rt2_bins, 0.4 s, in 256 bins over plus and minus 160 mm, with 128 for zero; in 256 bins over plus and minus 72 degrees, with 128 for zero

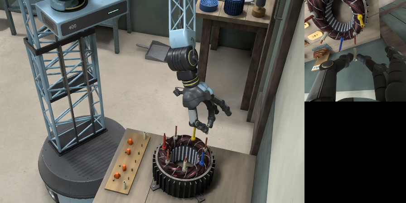R 820 114 1085, 43 12 -90, -17 98 5, 6, tips 0 -17 176, 30 94 177, 0 13 178, -30 95 176. Base. Camera 1484 -677 2140, -57 46 -68, 62 78 1

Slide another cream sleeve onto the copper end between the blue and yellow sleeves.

0 130 130 120 128 128 128 255 128 128 128 128 128 128 128 128 128 128 128 128 128 128 128
